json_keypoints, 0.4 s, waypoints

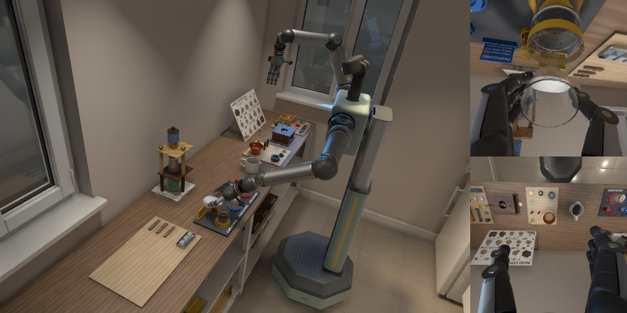R 524 -193 562, 0 0 -100, 0 100 0, 126, tips 0 -75 145, 23 74 147, 0 74 147, -23 74 147. L 565 567 145, 74 0 -67, 0 100 0, 65, tips 0 43 145, 23 -32 146, 0 -40 147, -23 -32 146. Base. Camera 80 1793 1198, 27 -81 -52, -93 -36 9
{"right": {"points": [524.3, -192.9, 682.3, 524.0, -266.1, 562.4, 524.1, -120.0, 562.2], "thumb": [0.0, -75.3, 145.1], "index": [23.0, 73.6, 146.7], "middle": [0.0, 73.6, 146.7], "ring": [-23.0, 73.6, 146.7]}, "left": {"points": [476.2, 567.5, 225.9, 564.9, 609.4, 144.9, 564.8, 524.8, 145.2], "thumb": [0.0, 42.7, 144.7], "index": [23.0, -32.3, 146.5], "middle": [0.0, -39.7, 146.7], "ring": [-23.0, -31.7, 146.3]}, "base": [0.0, 0.0, 0.000]}

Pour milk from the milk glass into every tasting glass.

{"right": {"points": [525.0, -193.1, 681.9, 524.8, -266.2, 561.9, 524.8, -120.1, 561.8]}, "left": {"points": [456.7, 567.7, 207.4, 560.4, 602.6, 146.9, 560.4, 532.5, 147.1], "thumb": [0.0, 21.8, 140.9], "index": [23.0, -21.2, 144.2], "middle": [0.0, -26.1, 144.7], "ring": [-23.0, -22.9, 144.6]}, "base": [0.0, 0.1, 0.001]}
